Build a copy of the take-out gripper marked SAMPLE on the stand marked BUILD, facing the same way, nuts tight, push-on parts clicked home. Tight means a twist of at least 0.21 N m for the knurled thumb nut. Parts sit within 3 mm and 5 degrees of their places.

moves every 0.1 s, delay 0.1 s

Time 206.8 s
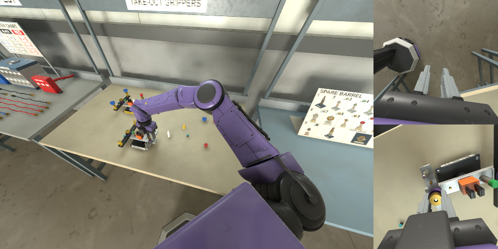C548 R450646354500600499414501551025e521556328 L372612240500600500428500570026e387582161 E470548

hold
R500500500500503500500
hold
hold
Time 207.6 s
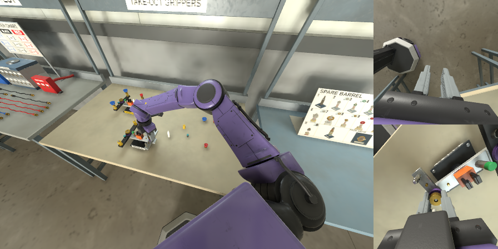C548 R450646354500600500430500572026e521555327 L372612240500600500428500570026e387582161 E470548

hold
R500500500500503500500
hold
hold
R500500500500502500511
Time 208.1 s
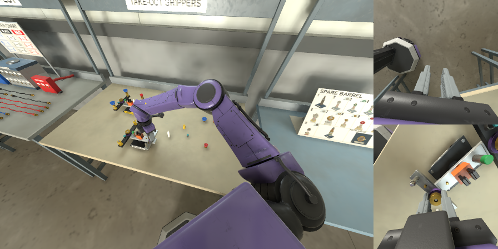C548 R450646354500600500433500575026e521555327 L372612240500600500428500570026e387582161 E470548

hold
R500500500500501500500
hold
R500499500
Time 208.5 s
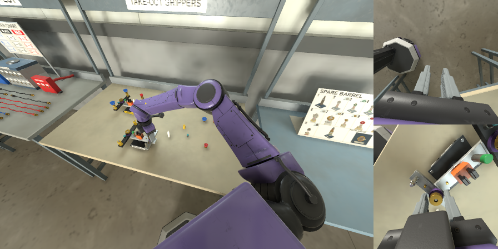C548 R450646354500600500434500575037e521555327 L372612240500600500428500570026e387582161 E470548

R500494500
R502487500
R509477503
R519473506
R534482511
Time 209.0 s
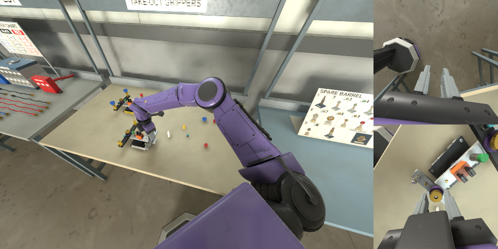C548 R451641355500600500434500576037e524551328 L372612240500600500428500570026e388582161 E470548

R547498514
R555512516e541492510
R557517517e540496509
R557519517e539498507
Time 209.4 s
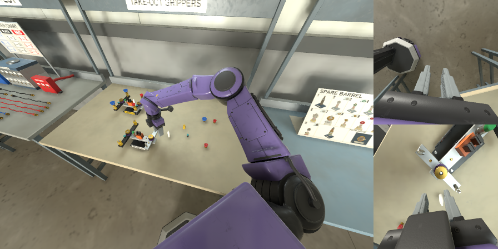C548 R467640360500600500434500576037e538547331 L372612240500600500428500570026e387582161 E470548

R556521517
R555523516
R554524516
R551525515
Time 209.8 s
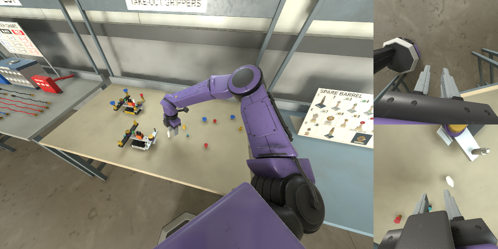C548 R486647366500600500434500575037e551549333 L372612240500600500428500570026e387582161 E470548

R546523514
R535519510
R524512507
R512507504
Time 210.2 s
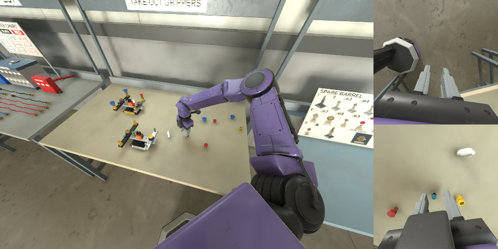C548 R501655370500600499434500575037e560552334 L372612240500600500428500570026e387582161 E470548

hold
hold
hold
R500504499
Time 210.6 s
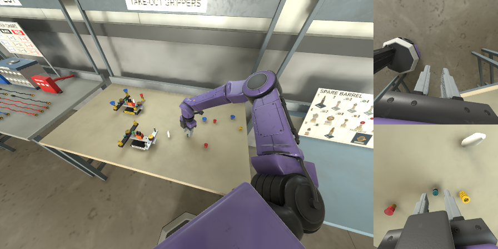C548 R503656371500600499434500575037e560552334 L372612240500600500428500570026e387582161 E470548

R500508498
R499513498
R499516499
R499515500
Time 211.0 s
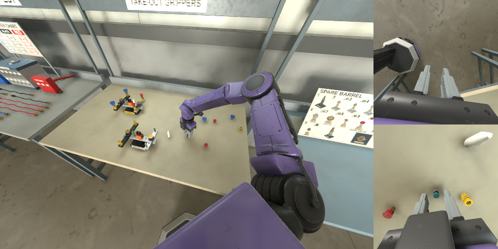C548 R503660371500600500434501576037e559554335 L372612240500600500428500570026e387582161 E470548

R500512500
hold
hold
hold
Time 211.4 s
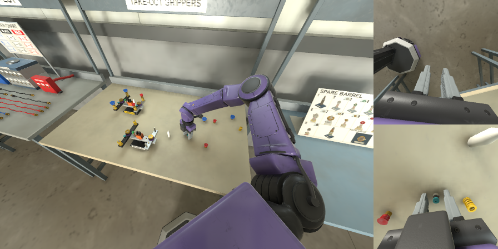C548 R503663371500600499434501575037e558556335 L372612240500600500428500570026e387582161 E470548

R500500500500500500463
hold
hold
hold
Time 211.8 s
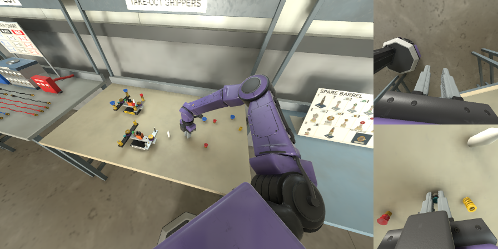C548 R503663371500600499434501575013e558556335 L372612240500600500428500570026e387582161 E470548

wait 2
R500494500
R498486499500499500500
R489474495500497500500
R478467490500493500500
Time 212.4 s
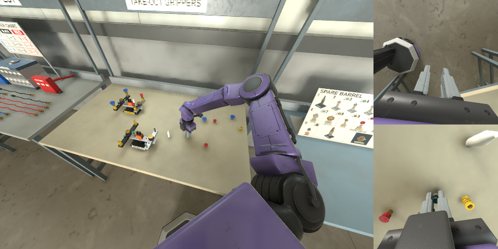C548 R502659370500600500434500575013e559554334 L372612240500600500428500570026e387582161 E470548

R464466484500489500500
R454471479500485500500
R447475476500483500500
R445477476500483500500
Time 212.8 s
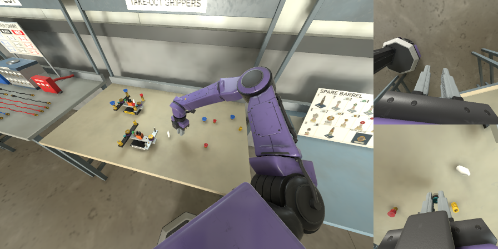C548 R488648364500600500423500563013e552548333 L372612240500600500428500570026e387582161 E470548

R445477476500483500500
R445477476500483500500
R445477476500483500500e460494490
R445477476500483500500e460495488
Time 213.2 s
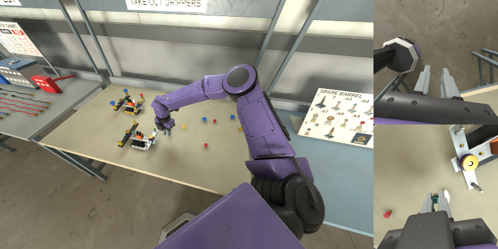C548 R469640355501600500411501546013e538546331 L372612240500600500428500570026e387582161 E470548

R446477476500483501500e460496487
R449481477500484501500
R460497482500488501500
R475515489500492500500
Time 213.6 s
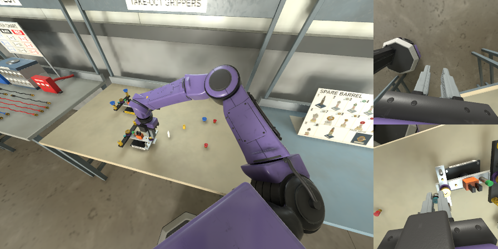C548 R451634347501600500404500528013e525546326 L372612240500600500428500570026e387582162 E470548

R488524495
R496522499
R499513500
hold
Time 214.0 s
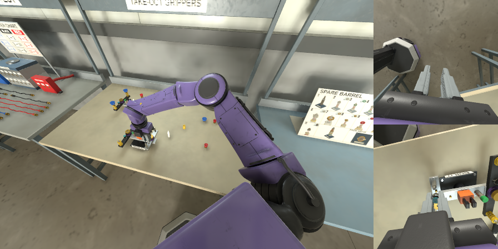C548 R448641346501600500403501525013e521551326 L372612240500600500428500570026e387582161 E470548

R500501500
hold
hold
hold
hold
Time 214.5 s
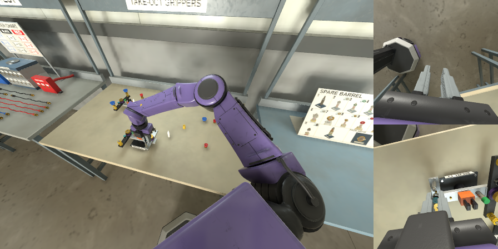C548 R448642346501600500403501525013e521551326 L372612240500600500428500570026e387582161 E470548

R501502500
R500505500
R500508500
R500509500
R500508500
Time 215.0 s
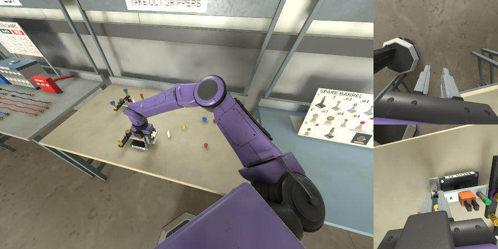C548 R448644346501600500403501525013e521553326 L372612240500600500428500570026e387582161 E470548

R500507500
hold
hold
hold
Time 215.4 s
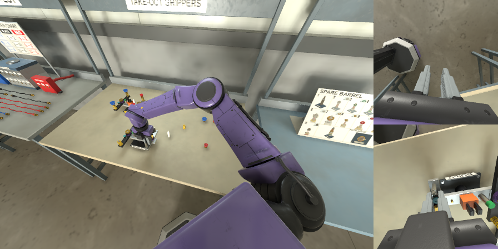C548 R448646346501600500403501525013e520554327 L372612240500600500428500570026e387582161 E470548

R501502500
R501505500
R500507500
R500509500
